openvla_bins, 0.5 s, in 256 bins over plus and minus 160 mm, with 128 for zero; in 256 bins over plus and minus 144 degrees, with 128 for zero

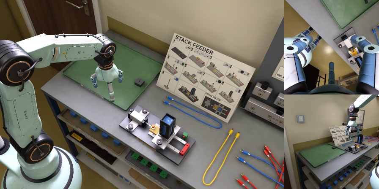R -143 -28 1243, 0 59 81, 97 20 -15, 110, tips 0 -63 147, 54 32 147, -54 31 147. Base. Camera 2104, -1 -60 -80

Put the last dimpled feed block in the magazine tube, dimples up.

213 182 88 128 144 150 197 128 128 128 128 128 128 128 128 128 128 128 128
